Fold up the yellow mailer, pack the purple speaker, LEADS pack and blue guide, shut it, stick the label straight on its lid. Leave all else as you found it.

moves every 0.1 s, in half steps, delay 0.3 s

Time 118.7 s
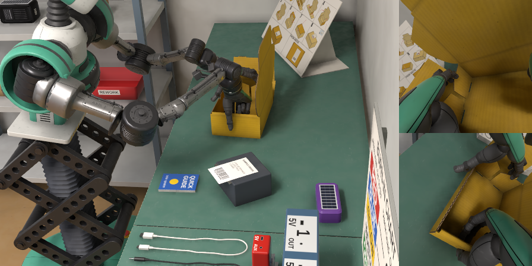C531 R505734641491595472533530589011t515531623i522556621m507558621r490542557l478542551e444688577 L512729682513599503405514471096t515536606i521370607m504369608r487369604l470376584e429713735

R503528506495500506500 Li499518509
R503530506492500506500 Lt501500500
R503530506489500506500
R503530506489502506500m499493498r500501499
R505530507489502506500
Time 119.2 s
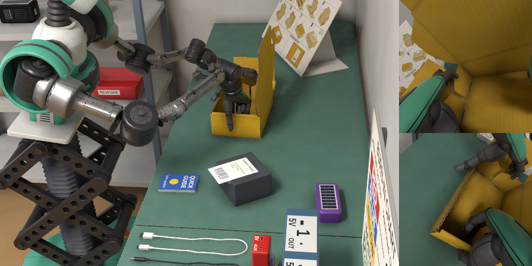C531 R505735641490595470533532589010t515531623i522554621m506557621r490542557l478542551e445687578 L512729682513599503405514471096t515536606i521370607m504370608r487369604l470376584e429713735

R505530507489500506500
R505530507488500508500
R505530507488500508500 L503526503
hold
R505530510 Lm500501501
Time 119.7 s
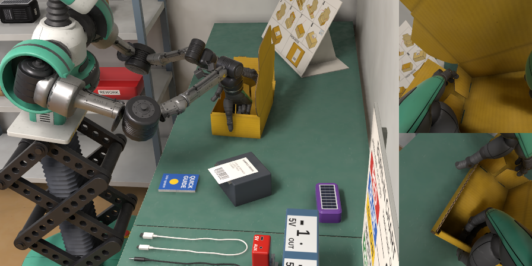C531 R505735641488592464532538587008t514532622i522553620m506556620r490543556l478542551e446686581 L512729682513599503405513471096t515536606i521370607m504370608r487369604l470376584e429713735

hold
hold
R505520507497502503500t503524491i500499500m500496499
R503512506501502501500t501509498m500499500 Li498518509
R503504506506500500500t500499500i500501500m500501500
R502494504510500498500m500500499
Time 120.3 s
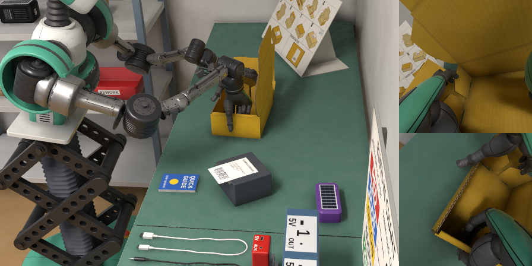C531 R505735641487591461532541586007t515532622i522553620m506555620r490543556l478542551e447685582 L512729682513599503405513471096t515536606i522370607m504370608r487369604l470376584e429713735

R501484501517500496500m500501500
R501476499524500492500
R501476496529500489500
R500478494532500489500t501498502i502512505m500509505r500497510l501497509 Li499517509
R501482493534500490500t501505501i501508504m500505504r500497509l501497508 Lm502501500
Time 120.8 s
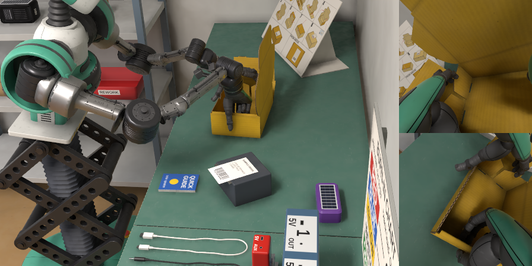C531 R505733642489595471533531589012t514529622i522555621m506557620r490543556l478542551e444688575 L513729683513599503405514471096t515537606i521371607m503370608r487369604l470376584e429713736

R501490493535500489500t502513498i500501501m500499501r500498505l501499504 Lt500499500
R501498493535500489500t502520494i499493498m500492497r500500497l500501498
R500504494536500487500t502516495i499494498r500500497l501500497
R501506496538500489500i500497499r500500497l500500498 Lt500499501
R500508497538500489500t501513496i500496499m499494498r500500497l500501498 Lm502500501
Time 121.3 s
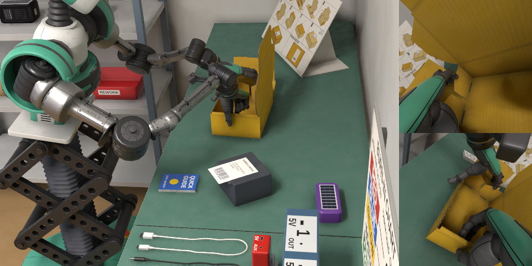C531 R505728641499600496535504594018t515531624i523563624m506563625r490540564l479539558e438693566 L513729682513599503405514471096t515537606i521371607m504370608r487369604l470376584e429713736

R501510499536500487500l500501498e457534479
R501512499533500487500t501513496m499493498r500501497l500501498
R504516501521500492500l500501498
R504522504t501510497i499497499l500501498 Lt501499501
R506526508t501508498m500493497r500501499 Li499516510
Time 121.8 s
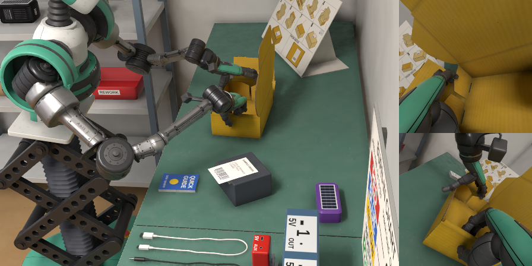C531 R505729640510596527533471590009t515535622i523559624m506560624r490540559l479541554e427703558 L513729682514599503405514471096t515537606i521371607m504370608r487369604l470376584e429713736

R505532510t500507498m500494497 Lm502501500
R506536511497500503500t501508498i500498499m500495498r500501499
R506542511t502511497i500496499m500494497r499501499 Li499517509m501501500
R506540511495498506500t503521492i499491497m500489495
R506540511490498507500t503525489i498489496m499487494
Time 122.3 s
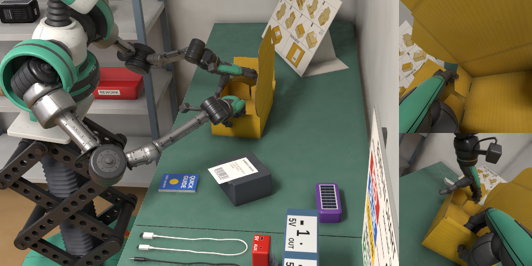C531 R505729639515592536532461586008t515537622i523560624m506560624r490542557l478542551e423705557 L512729682513599503405514471096t515536606i521370607m504369608r487369604l470376584e429713735

R508542512489500509500
R506542514488500510500t503523490 Li498518509
R506544514488500510500t503522491i499492497m500490495
R506544514489500512500t503521491 Lt500501500
Rt502519492i500494498m500492496r500501500 Li498518509
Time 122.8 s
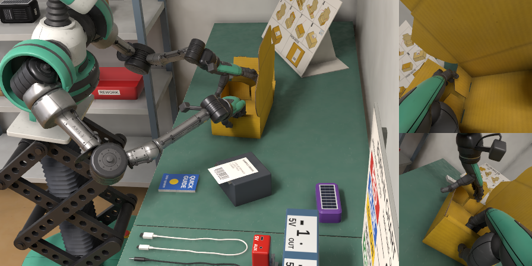C531 R505730639515594532532465588005t515538621i522557623m506558623r489543556l478542551e424704558 L512729682513599503405514471096t515536606i522370607m505369608r487369604l470376584e429713735

R506546511495498509500t502517493i500495498
Rt502516494i499496498m499493497 Lt499500500
Rt502515495i499496499m500494497 Lm500501501
Rt502514496i499497499 Li497518509
R506546511499500510500t501507498i500498500m500497499 Lt501500500
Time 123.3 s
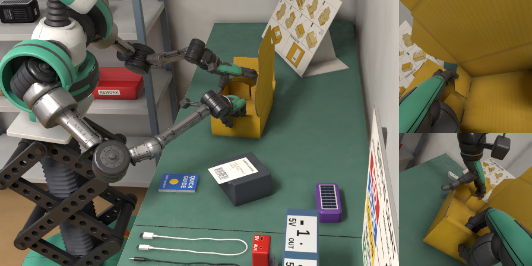C531 R505730639513595527533470590004t516538621i523557623m506558623r490543555l478542551e426703558 L512729682513599503405513471096t515537606i522370607m505369608r487369604l470376584e429713735

R506546511502500507500t500500499i501500500m499500500 L506522503i497519509
R506546511505498507500t500499500i500501500m499501500 L506520503
R505544510505498507500 L506518503m500502500
R503542508505498507500i500501500m500501500 L510506501i500497499
R502542507505498507500r500500501 L510502501i502485494m500500499
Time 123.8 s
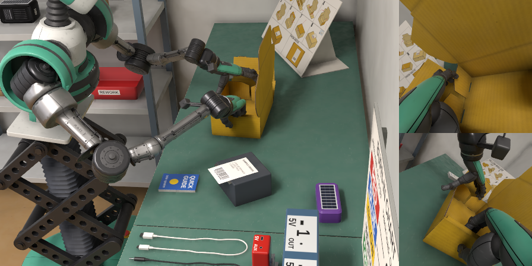C531 R505730639514595528533469589006t516537621i523557623m506558623r490543555l478542551e425703558 L512729682513599503405513471096t515537606i521370607m504369608r487369604l470376584e429713735

R502542507503498508500 L510500501i502484493m500499500
Rt500505499 Li502491494
Ri500500499 Li501495496
Rt501506498 Lt500499499i500497497
Rt501507498
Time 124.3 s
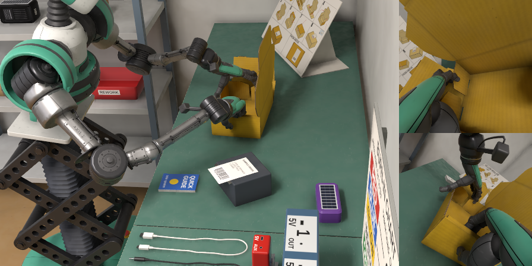C531 R505731640517593534531463587012t515533622i523559624m506560624r490543555l478542551e423705558 L512730682508600502405508471096t515537606i521374610m504370608r487369604l470376584e430713735

Rt500497502i500505503m501504502r500498510l501497509 Lt501499500
Rt500499502i500505502m500501501l501497508 Li499499499
Rt500503500i500502501m500499500r500499507l501499505
Rt500498501i500501500m500502500r500500505l500500502 Lt502499501
R503538508498498511500t500497501
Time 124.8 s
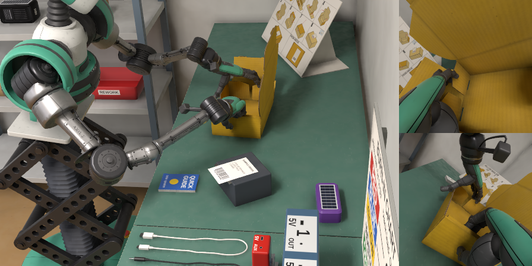C531 R505731640517593534531463587012t515533622i523560623m506561624r490542556l478541552e423705558 L512729682508600502405509471096t514537605i522370607m504369608r487369604l470376584e430713735

Rt500500501i500497500m500501500r500501506 Li498500500m501502501
R503536508t501508498i500497499m500495498r500502504l501500500
R503534508t502521493i499491497m499489496r500503501l501501498
Rt503527489i498488496m499485494r500502499 Li498500501
R503530508t502522490i498489496r500501498l501500497
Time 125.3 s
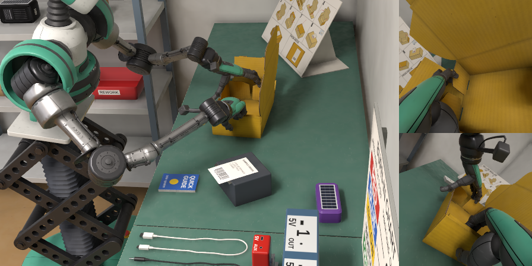C531 R505731640518592535532461586018t515531624i523563625m506564625r490538561l478539559e422706557 L512729682508600502405508471096t515536606i522370606m504369608r487369604l470376584e430713734

Rt502521491m500488495r500501498l501500498
Rt502519492i499492497r500501498l501500498 Lt502500501m502502501
R502532507492498512500t502517493i499493498m500491496r500501498l500500498
R502534507489498512500t502515495i499495499m499492497r500501498l500500498
R502538507489498512500t501513496i499496499m499493498l500500498 Li498500499m502503501
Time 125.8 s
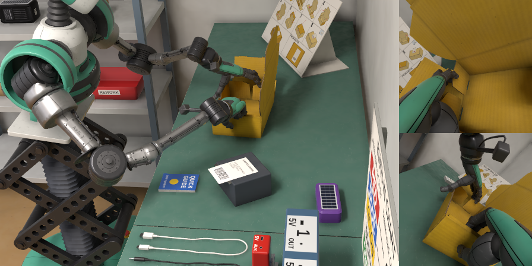C531 R505731640517592535532462587009t515536623i523559624m506560624r490540559l479539556e423706558 L512729682508600502405509471096t515536606i521370607m504369608r487369604l470376584e430713735

R502540507492498512500t502521492i499492497m499490496r500501499l500501498
Rt503527488i499489496m500487494r499502499l500501498 Li498501499
R500540506495500512500
R500540506493500513500t503528488i498488496m499486494l500501499
Ri498489496l500501499 Li497500500m501502502
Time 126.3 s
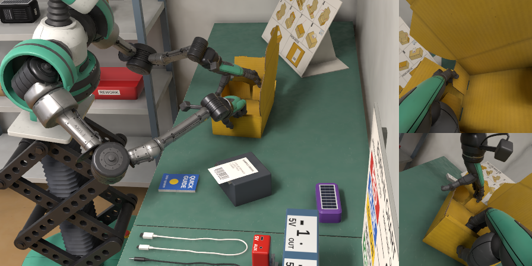C531 R505731640515594530532466589009t516535623i523559624m506560625r490541557l478540553e425704558 L512729682508600502405509471096t515536607i522370607m504370608r487369604l470376584e430713735

Rt503527488m499487494 Lt501500500
Rt502525489i499490496m500488494
Rt502524490i499491496 Lt501500499
Rt502522491i499492497m499489495 Li497499500
Rt502525489i498491496m499488494
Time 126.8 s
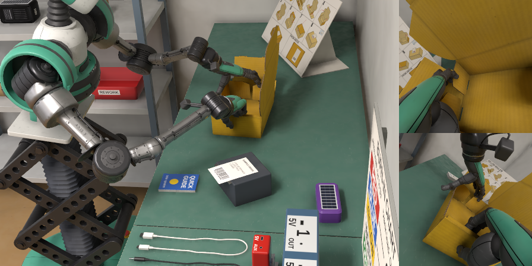C531 R505731640514595529533468589008t516536623i523558624m506559625r490543556l478542551e425704558 L512729682508600502405508471096t515536607i521371607m504369608r487369604l470376584e430713735

R499536504t504533483i497486494m499484491
R500528503t504535482m499483491 Lt501499501
R500522503t504535482i498484494m498482491 Lm501503501
R499516504498498509500t504535482
R497516503m495484492
R499514504i497488494
Lt501498501
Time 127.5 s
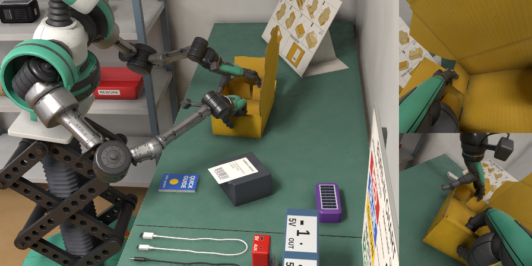C531 R505730640514595528533469589005t516536623i523556624m509556624r489543555l478542551e426704558 L512729682508600502405509471096t515537606i521371607m504369608r487369604l470376584e430713735

Rt504528487i498490495m501487493 Lm502502501
R500516503t502512496i500496499m502494497
R500520503t501500500i501500500m502500500 Li498498498
R500524503i501501500m501501500
R500528503 Lm503503501
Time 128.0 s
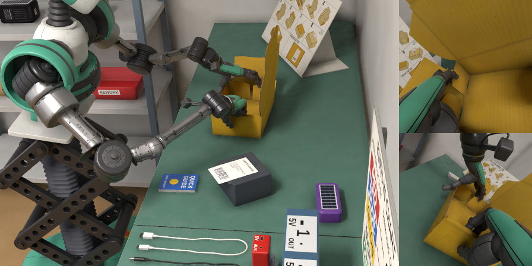C531 R505730640512595528533470590005t515536623i523555624m503557624r490543556l478542551e426703558 L512729682508600502405508471096t515537605i521371608m503370608r487369604l470376584e430713735

R500530503
R500530503 Lt501499501
R500532503t500501500i499503501m502501500r500497510l501497508
R500536503t500505499i499501501m501499500r500497509l501498507
Rt501509498i499499500m501497499r500499505l501499503
Ri499497499r500502499l501501498 Lm502502502
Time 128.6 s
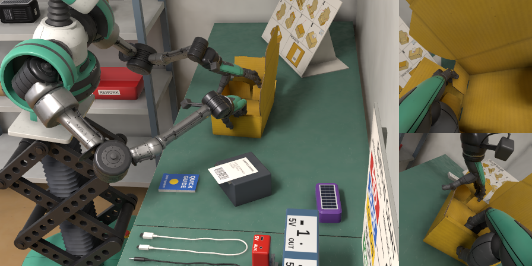C531 R505731640513595528532469589009t515534624i524557624m505558625r490543556l478541551e426704559 L512729682508600502405508471096t515536605i521370607m504370608r487369604l470376584e430713735

Rr500501498 Lt502500500
Rt500506499i500499500r500501498l501501498
Rt500505498m500498499r500501498l500501498
Rt500504499i500501500m500499500r500501499 Li497498498
R500524503493500510500t500502500i499500500l500499500 L504490501
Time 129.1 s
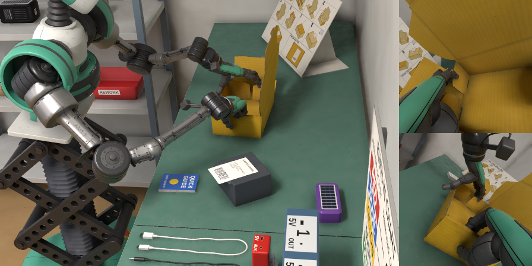C531 R505731640514595528532469589007t515535624i523557624m506558625r490541559l479540555e425704558 L512729682508600502405508471096t515537605i521370607m504369608r487369604l470376584e430713734

R500514503489500512500t500501500m500501500r500499501l500499501 L504470501e516488501
R500504503489500512500t500499500i500501500m500501500 L504452504500504500500m501503501
R499496504489500509500t500498500i501502500m500502500 L503446511501512499500t499499501i497499499m501503501r500501501l501502502
R499490504490500507500t500498500i501503500m500503500 L498446526500526497500t499493507i499505505m500501501r500507506l502506507
R500488503t500496500i500504500m500504500 L496446540500542497500t499488510i500511509m501501500r500512510l502511511
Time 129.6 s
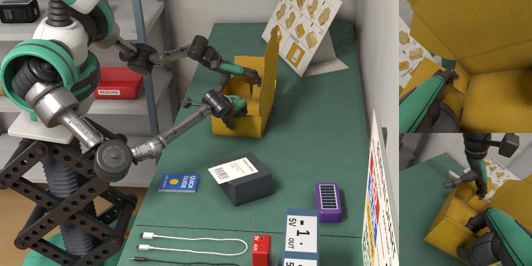C531 R505731640512596525533472590009t515534624i523558625m506558625r490542557l478540554e427703559 L512727682507600502404508471096t516537605i521371607m504370609r487369604l470376584e432712734

R499492501497498503500t500495500i500505500m500506500r500500502l501500502 L495446553497556497500i500511509m501500500r500512510l501512510
Ri500505501r500500504l501499504 L494446560497566497500t500492506i500512509r500512509l500511509
R500500500499500501500t500497500 L493444564498572496500t500495504i500511508r500513508l500507506
R500500500r500501503 L494444565497574494500t500496503i500511507r500506504l500505504
R500498500497500500500i500501500r500500502l500500501 L494444565497574494500t500496502r500506503
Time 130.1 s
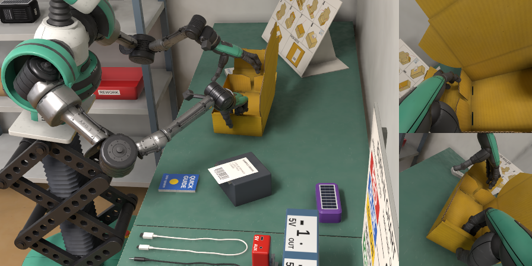C531 R505729640507598519534480592019t515529624i523563625m506564625r490541560l478540556e430700560 L512713691509600499401510504096t515526615i521382616m504371609r487381615l472389597e428703749

Rr500500502l500500501 L496444567497574494500t500496502r500503501
L498458550498554496500t500493504
R500502500r500499501 L500480524499526499500t500494502i500504501m500502501r500496498l500495497
Rr500499501 Lt500503498i500501500m500501501r500500501l500499499
L500500500499500501500t500497501i500499500m500506505r500501501l500501501
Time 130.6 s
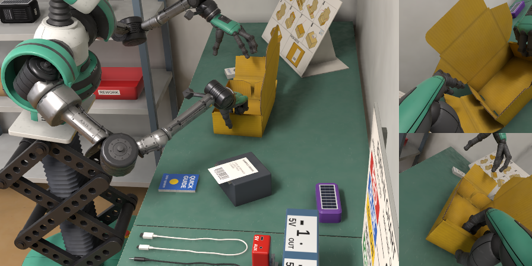C531 R505729640507598518534481592024t515528624i523566625m506566625r490541564l478539559e430700560 L511701706511599493419513557096t515519619i521394624m504371609r487392621l472395602e422694760

Rr500500501 Lm500510509
Lt500496502m500512509
Lt500498501m500512508r500501500
Lm500513507
R497500500 L497500500t500490503i500506502m500501500
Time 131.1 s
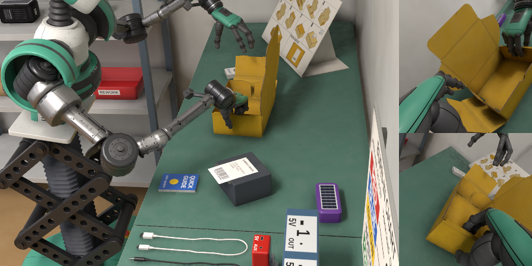C531 R505729640507598518534481592024t515527624i523566625m506566625r490540566l478539559e430700560 L511698709511599491426514566096t515514622i521394624m504378616r487392622l472396602e422693760

R494498500 L496498499t501500500i500501500m499500500
Lt500501500i500499500m500503503
Lt500497501i500501501m500503502
Lt500502500i500498500m500505503
Lm500503501
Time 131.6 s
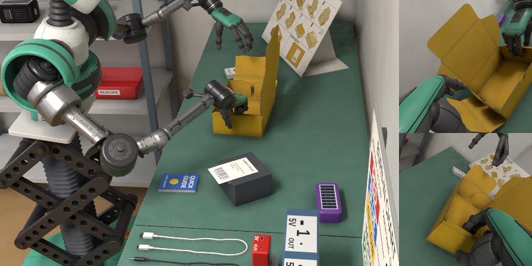C531 R505729640507598518534481592024t515527624i523566625m506566625r490540566l478539559e430700560 L511698709511599491426514565096t515508624i521397625m504387621r487393622l472396602e422693760

hold
hold
Li501499500r500516501l501505502
Li502500500m501500500r500544492l503529507
Lm502500500r502562465l506558492
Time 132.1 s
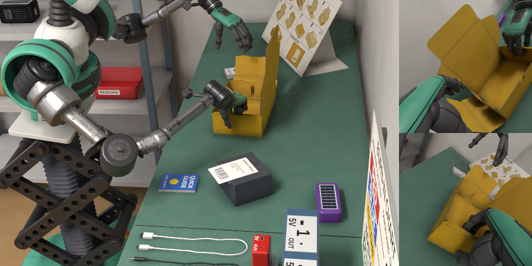C531 R505729640507598518534481592024t515527624i523566625m506566625r490540566l478539559e430700560 L511698709511599491426514565096t515512623i521395624m504393625r487393622l472396602e422693760

Lr503549448l507559463
Lr502522455l505535454
Ll501508465
Ll500498487
Lr500500498
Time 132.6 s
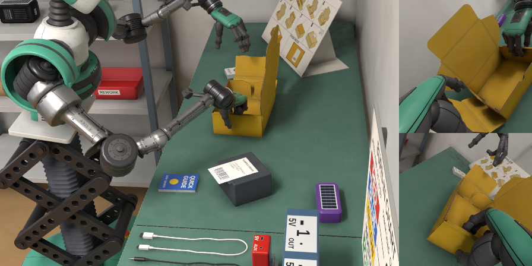C531 R505729640507598518534481592024t515527624i523566625m506566625r490540566l478539559e430700560 L511698709511599491426514565096t516512623i523395624m506394625r490460581l479460583e422693760

Lr500500498l500500498
hold
Ll500500499
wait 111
R500500500t500502500i500499500 L512502522499516499500t500489501i501509501m500506500
R501502501t501508498i500497499m500497499r500500499l501500499 L526504543496534496500t500484501i501515501m500511500
R503502503t500502500i500499500m500499500r500499500l501500500 L533508555494544497500t499484501i500515501m500512500
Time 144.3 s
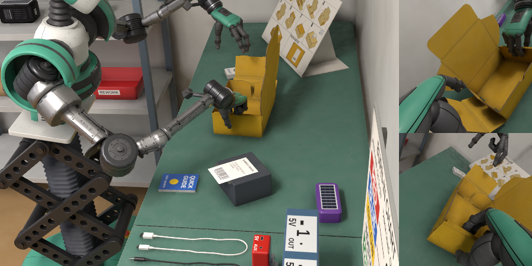C531 R505729640507598518534481592024t515527624i523566625m506566625r490540566l478539559e430700560 L511698709511599491426514565096t515512623i523394624m506394625r490460566l478461560e422693760

R504502504503500500500t501507498i500497499m500497499r500500499l500500499 L533510555494544497500t499487500i500512500m500512500
R503500503t501510498i499495499m500495499r500500497l500500497 L533510552496542496500t500486500i500512500m500512500
R501502501t500499500i500501500m500500501r500500501l500500501 L532512548496540496500t500493500i500512500m500512500
R501502501501502499500t499494502i501502501 L527520541496536496500t500495500i500505500m500512500
R501504501i501501501r500500502 L525528534496532496500t500497500i500504500m500505500
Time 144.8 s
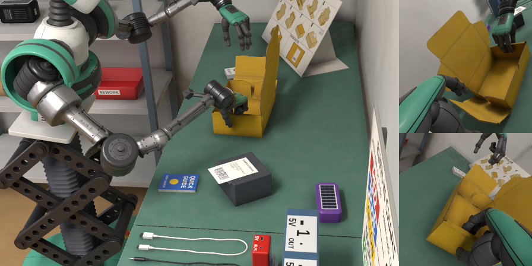C531 R505729641507598518534481592018t515532624i523564625m506564625r490540566l479539559e430700560 L517700718509599486445517582071t515495624i524411625m506407625r490460566l478461560e428691758

R500506503503500500500i500497501 L522536526496528496500m500505500
R501506501504500498500t500499500i500495500 L519538518496524499500t500499500m500501500
R500506500504500498500i500495500 L514542502496518499500t501491499i499506499m500506499r500500498l500500498
R500508500t501509498i500497499m500496499l500500499 L511542491494512497500t500498500i500501500m500501500r500499500l501500500
R500508500503500500500t502523492i498491496m499489495r500501498l500500498 L508536477491508498500t500491499i500504499m500505499r500500499l501500499
